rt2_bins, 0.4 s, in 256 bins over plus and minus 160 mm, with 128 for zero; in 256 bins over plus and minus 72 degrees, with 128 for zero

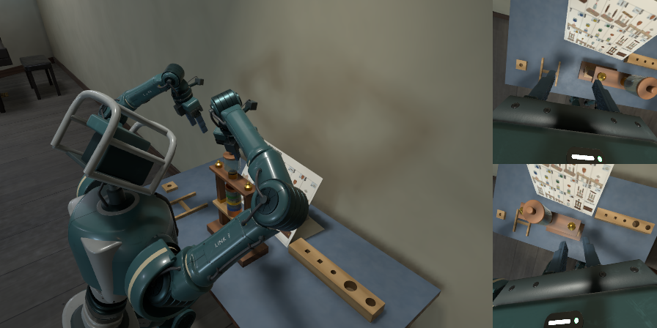R 381 -50 456, 37 20 -91, 48 -88 0, 29. L 413 268 436, 34 0 -94, -1 -100 0, 71. Base. Camera -98 -717 924, 51 69 -51, 80 -60 -3

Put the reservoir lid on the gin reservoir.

1 128 128 128 128 128 128 188 128 128 128 128 128 128 90 128 128 128
